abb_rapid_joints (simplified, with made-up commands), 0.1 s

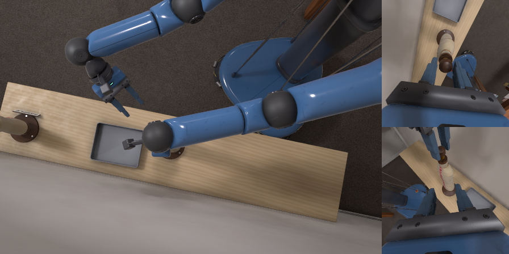R joints 14 45 53 50 -109 84, 652 -191 344, -6 76 -65, 100 8 0, 45. L joints -25 50 55 0 -105 166, 641 -47 335, 0 0 -100, -63 -77 0, 37. Torso joints 788. Base. Camera 608 40 1389, -5 -7 -100, -78 62 0
T_ROB_R: MoveAbsJ [13.9,45.2,52.6,50.0,-109.2,83.7], v10, fine, tool0;
T_ROB_R: g_MoveTo 45.5;
T_ROB_L: MoveAbsJ [-25.1,50.3,55.3,0.0,-105.5,165.7], v10, fine, tool0;
T_ROB_L: g_MoveTo 37.4;
Set_torso [787.8];
Set_base [0.0,0.0,0.0];

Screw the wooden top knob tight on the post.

T_ROB_L: MoveAbsJ [-25.0,50.2,55.5,0.0,-105.6,160.5], v10, fine, tool0;
T_ROB_L: g_MoveTo 0.4;
